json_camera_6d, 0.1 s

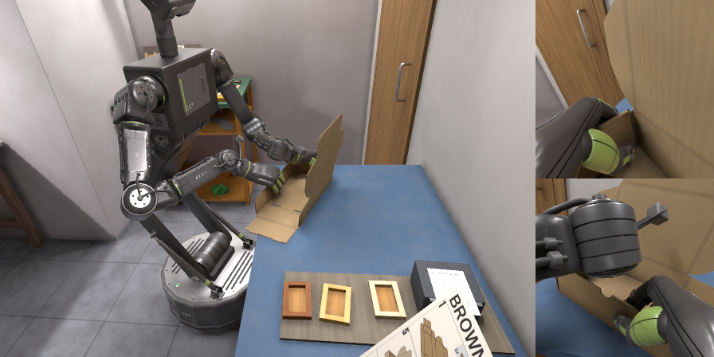R 29 17 1182, 33 48 81, 94 -6 -35, 0, tips 22 47 122, 20 58 125, 5 54 124, -13 50 120, -28 54 109. L 222 -17 1237, 56 76 31, -67 64 -37, 7, tips 16 -39 122, 20 -65 125, 4 -57 127, -13 -57 122, -26 -58 109. Base. Camera 694, -6 -84 -54
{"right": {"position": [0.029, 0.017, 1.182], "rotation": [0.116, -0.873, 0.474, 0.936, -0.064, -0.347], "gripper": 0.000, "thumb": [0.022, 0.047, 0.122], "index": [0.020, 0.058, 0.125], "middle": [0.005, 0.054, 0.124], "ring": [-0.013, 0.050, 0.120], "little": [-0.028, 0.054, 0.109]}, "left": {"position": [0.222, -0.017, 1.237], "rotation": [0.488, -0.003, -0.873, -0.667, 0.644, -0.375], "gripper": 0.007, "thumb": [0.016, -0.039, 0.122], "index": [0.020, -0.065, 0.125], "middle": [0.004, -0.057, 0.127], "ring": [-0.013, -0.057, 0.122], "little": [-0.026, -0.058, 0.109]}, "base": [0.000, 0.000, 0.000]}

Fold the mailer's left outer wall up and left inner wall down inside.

{"right": {"position": [0.030, 0.028, 1.188], "rotation": [0.137, -0.868, 0.478, 0.940, -0.037, -0.338], "gripper": 0.000, "thumb": [0.021, 0.078, 0.103], "index": [0.020, 0.036, 0.115], "middle": [0.005, 0.046, 0.119], "ring": [-0.012, 0.048, 0.120], "little": [-0.028, 0.054, 0.109]}, "left": {"position": [0.223, -0.010, 1.242], "rotation": [0.515, -0.005, -0.857, -0.666, 0.627, -0.404], "gripper": 0.000, "thumb": [0.018, -0.063, 0.111], "index": [0.020, -0.052, 0.121], "middle": [0.004, -0.044, 0.121], "ring": [-0.013, -0.057, 0.122], "little": [-0.027, -0.058, 0.109]}, "base": [0.000, 0.000, 0.000]}
